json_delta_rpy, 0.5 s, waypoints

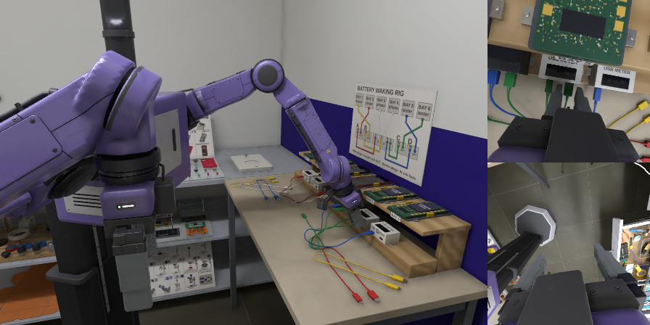R 280 -360 315, 0 0 -100, 42 -91 0, 94. L 625 316 67, 41 21 -89, 45 -89 0, 26. Base. Camera 479 -655 556, -22 93 -30, 97 22 -1

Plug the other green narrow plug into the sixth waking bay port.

{"right": {"position": {"x": -0.3, "y": -0.2, "z": 0.0}}, "left": {"position": {"x": -18.8, "y": -2.4, "z": 21.8}, "rotation": {"roll": -0.1, "pitch": 0.2, "yaw": 1.3}, "grip": 0.24}, "base": {"forward": -0.2, "left": 0.0, "turn_left": 0.0}}
